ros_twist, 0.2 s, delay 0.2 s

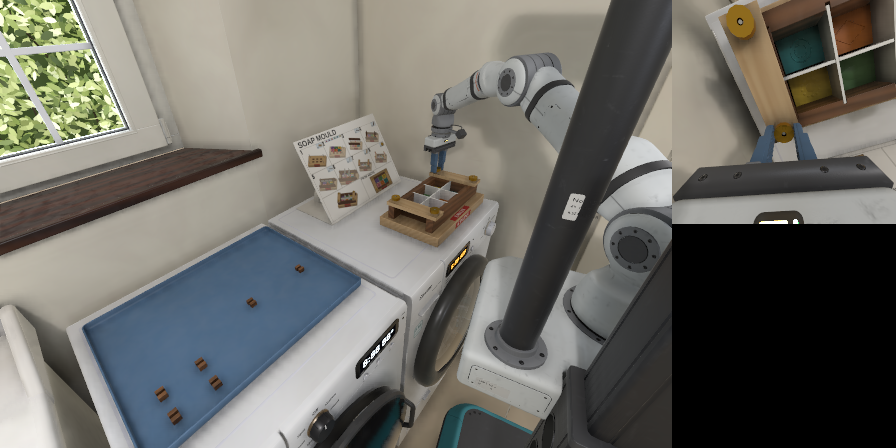R 609 461 958, -1 0 -100, -90 44 1, 26. Base. Camera -476 214 1424, 70 46 -54, 51 -86 -7

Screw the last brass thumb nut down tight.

twist: {linear: {x: 0.000, y: 0.000, z: 0.000}, angular: {x: 0.00, y: 0.00, z: 0.00}}
gripper: {position: 0.000}
cmd_vel: {linear: {x: 0.000, y: 0.000}, angular: {z: 0.00}}
